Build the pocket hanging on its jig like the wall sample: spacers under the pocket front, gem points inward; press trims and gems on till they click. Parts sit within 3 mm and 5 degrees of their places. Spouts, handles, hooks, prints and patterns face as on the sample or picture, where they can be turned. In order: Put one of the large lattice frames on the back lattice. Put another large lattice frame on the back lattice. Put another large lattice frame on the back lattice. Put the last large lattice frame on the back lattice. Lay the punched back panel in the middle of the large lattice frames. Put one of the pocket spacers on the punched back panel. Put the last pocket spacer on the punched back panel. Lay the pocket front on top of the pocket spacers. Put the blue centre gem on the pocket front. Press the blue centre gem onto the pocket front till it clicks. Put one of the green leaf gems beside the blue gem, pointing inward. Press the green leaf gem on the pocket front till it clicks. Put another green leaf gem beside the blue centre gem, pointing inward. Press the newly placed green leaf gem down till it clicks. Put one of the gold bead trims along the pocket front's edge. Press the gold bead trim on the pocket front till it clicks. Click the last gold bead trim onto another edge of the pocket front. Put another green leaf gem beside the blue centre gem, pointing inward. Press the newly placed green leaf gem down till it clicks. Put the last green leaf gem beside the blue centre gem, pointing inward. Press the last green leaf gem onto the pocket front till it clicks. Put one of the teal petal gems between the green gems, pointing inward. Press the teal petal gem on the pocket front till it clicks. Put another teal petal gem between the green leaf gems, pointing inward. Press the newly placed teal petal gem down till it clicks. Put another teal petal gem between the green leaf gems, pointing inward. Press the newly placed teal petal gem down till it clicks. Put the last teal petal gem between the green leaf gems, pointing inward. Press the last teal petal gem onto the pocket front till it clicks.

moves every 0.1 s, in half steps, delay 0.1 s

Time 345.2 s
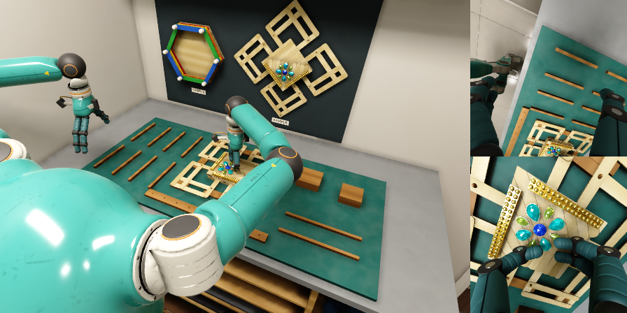C537 R504665455500600504488496599015t500483630i512515631m488516631e533608384 L387632449500600500509500600126t500588638i512414639m488413639e319578418

R498500509512500502500
R499502510509500502500
R499506507507500501500
R500510503
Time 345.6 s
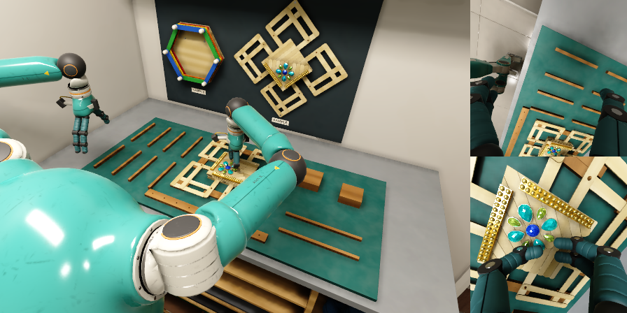C537 R504665457498599512488488599015t500483630i512515631m488516631e535609382 L387632449500600500509500600126t500588638i512414639m488413639e319578418

R500512500
R501516498
R501518498m500500499
R502522501t500497503
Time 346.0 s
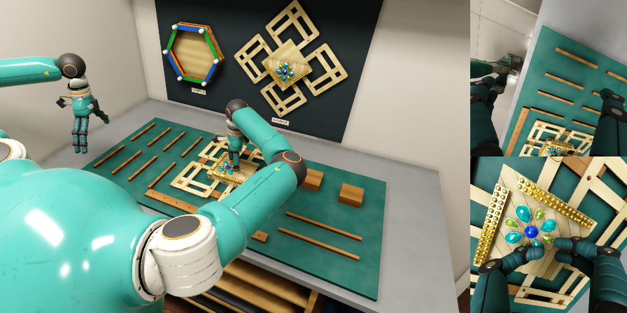C537 R504666457498599513488487598012t500486627i512515631m488516631e536610382 L387632448500600500509500600126t500588638i512414639m488413639e319578418

R502526501
R502528501t500496505
R502532501t500495506
R500534503t500495507
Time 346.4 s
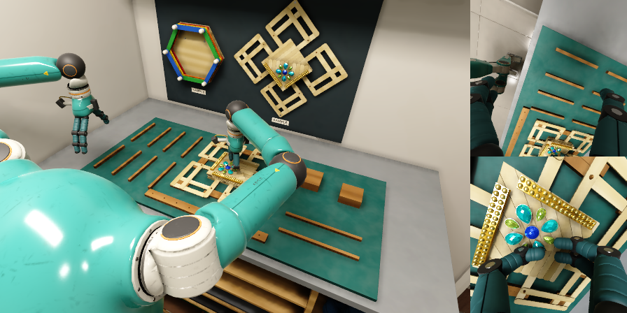C537 R504667457499599513488487598012t500486625i512515631m488515630e536611382 L387632448500600500509500600126t500588638i512414639m488413639e319578418

R500540503t500494508
R500502503t500493509 L502502504
Rt500492510
Rt500492509
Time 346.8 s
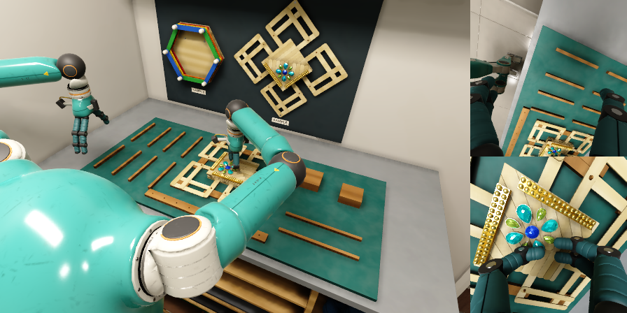C537 R504667457499599512488488598012t500486627i512515631m488515630e535611382 L387632448500600500509500600126t500588638i512414639m488413639e319578418

R501512498t500493507
hold
Rt500493505
R501512498
R501504498
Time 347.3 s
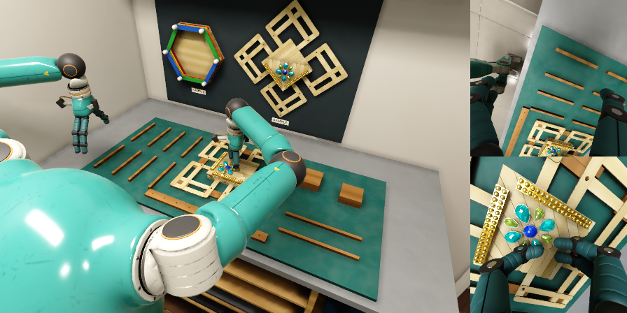C537 R503666458499599513488487598014t500484631i512515631m488515630e535610382 L387632448500600500509500600126t500588638i512414639m488413639e319578418

R501490498t500486503i500507499m500506500
R501468496497500500500t500477501i500515499m500515500
R502444491494500500500t500472503i500523509m500522509
R504426477491500498500t500481509i500523515m500523515
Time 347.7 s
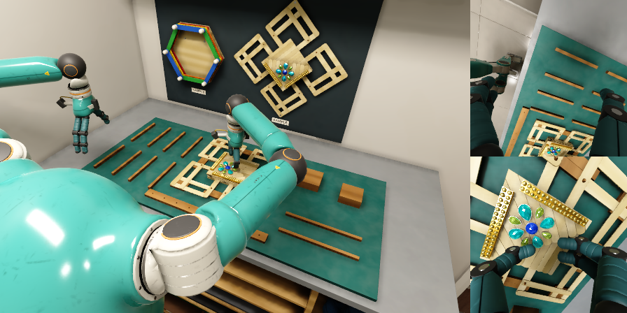C537 R504661457498599511488489599038t500468634i512523630m488523631e535609382 L387632449500600500509500600126t500588638i512414639m488413639e319578418

R508426457488500498500t500482511i500524514m500524514
R512436437487500500500t500482508i500526508m500527508
R514452428488500498500t500476504i500529503m500529503e535470467
R512462437490500499500t500479502i500524501m500524501
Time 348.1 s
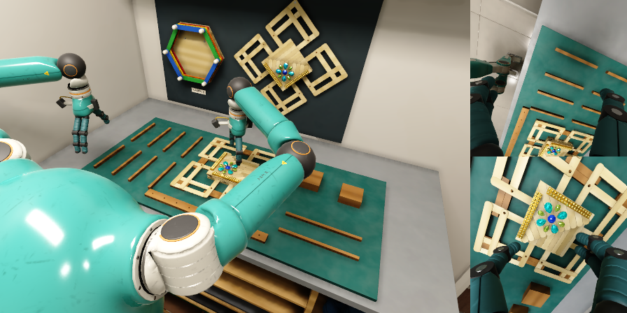C537 R506646447500600504488496599094t500443645i512554647m488555647e539601380 L387632449500600500509500600126t500588638i512414639m488413639e319578418

R507472451t500486500
R504484467
R504490483497500500500
R504496493
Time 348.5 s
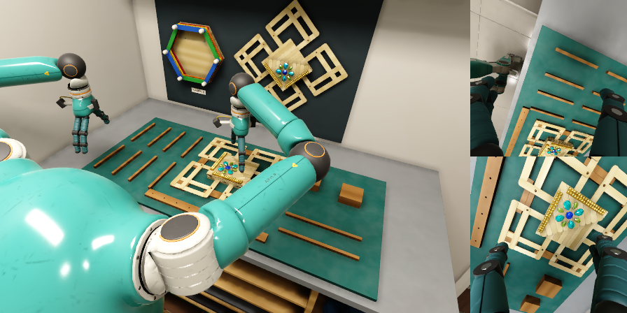C537 R507640437500600500488500599126t500426646i512574647m488574647e544597374 L387632449500600500509500600126t500588638i512414639m488413639e319578418

R501500498
hold
hold
hold
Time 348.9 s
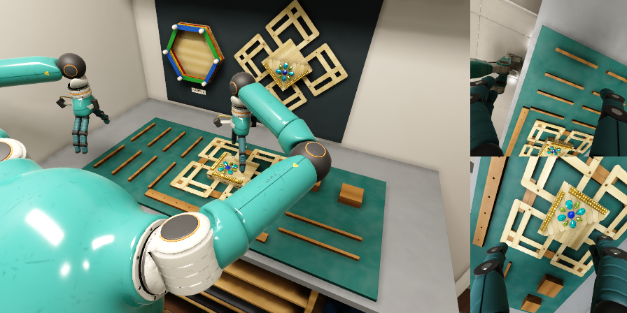C537 R508640437500600499488500599126t500425646i512574647m488574647e545597373 L387632449500600500509500600126t500588638i512414639m488413639e319578418

hold
hold
hold
hold
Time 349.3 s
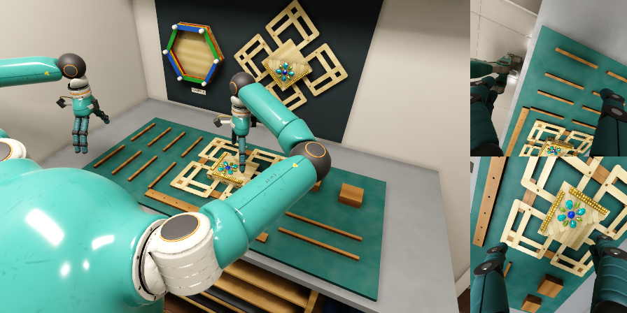C537 R508640437500600499488501599126t500425646i512574647m488574647e545597374 L387632449500600500509500600126t500588638i512414639m488413639e319577418

done
